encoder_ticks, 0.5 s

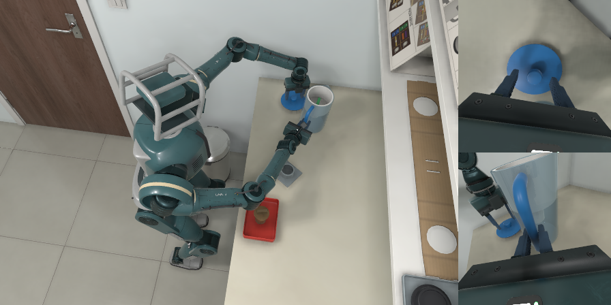R joints 71 -13 -96 52 -137 6 35, 546 299 114, 42 85 -31, 90 -44 -1, 16. L joints 84 62 -100 65 94 -75 -72, 501 500 42, 0 0 -100, 97 26 0, 64. Torso joints 374. Base. Camera 316 -729 1548, -5 50 -86, 99 10 0
2857,1904,951,2645,485,2121,2450,16,3002,2753,910,2789,3115,1194,1228,64,374,0,0,2048

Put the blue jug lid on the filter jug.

2852,1902,956,2640,481,2122,2449,0,2981,2745,912,2776,3117,1213,1225,0,374,0,0,2048
